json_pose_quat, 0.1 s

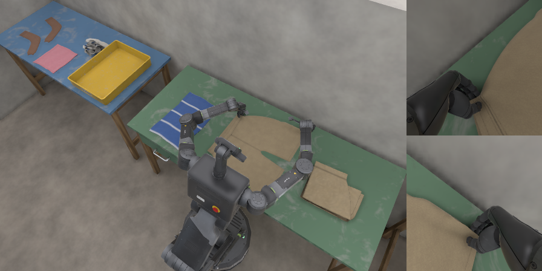R 754 -201 816, -3 0 -100, 100 0 -3, 8, tips 16 32 125, 21 54 125, 4 56 126, -12 58 122, -28 60 109. L 644 220 816, -4 0 -100, -100 1 4, 11, tips 15 -31 124, 21 -57 126, 4 -57 126, -12 -58 122, -28 -60 110. Base. Camera -466 -373 2458, 42 36 -83, 59 -81 -6
{"right": {"position": [0.754, -0.201, 0.816], "rotation": [0.013, -0.707, -0.707, 0.011], "gripper": 0.008, "thumb": [0.016, 0.032, 0.125], "index": [0.021, 0.054, 0.125], "middle": [0.004, 0.056, 0.126], "ring": [-0.012, 0.058, 0.122], "little": [-0.028, 0.060, 0.109]}, "left": {"position": [0.644, 0.220, 0.816], "rotation": [0.013, 0.705, -0.709, -0.012], "gripper": 0.011, "thumb": [0.015, -0.031, 0.124], "index": [0.021, -0.057, 0.126], "middle": [0.004, -0.057, 0.126], "ring": [-0.012, -0.058, 0.122], "little": [-0.028, -0.060, 0.110]}, "base": [0.000, 0.000, 0.000]}

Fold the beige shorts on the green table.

{"right": {"position": [0.752, -0.201, 0.815], "gripper": 0.000, "thumb": [0.015, 0.037, 0.125], "index": [0.021, 0.048, 0.126], "middle": [0.004, 0.051, 0.126], "ring": [-0.012, 0.052, 0.122], "little": [-0.028, 0.055, 0.109]}, "left": {"position": [0.641, 0.221, 0.814], "rotation": [0.013, 0.705, -0.709, -0.014], "gripper": 0.000, "thumb": [0.015, -0.036, 0.124], "index": [0.021, -0.049, 0.125], "middle": [0.004, -0.051, 0.125], "ring": [-0.012, -0.053, 0.122], "little": [-0.028, -0.054, 0.110]}}
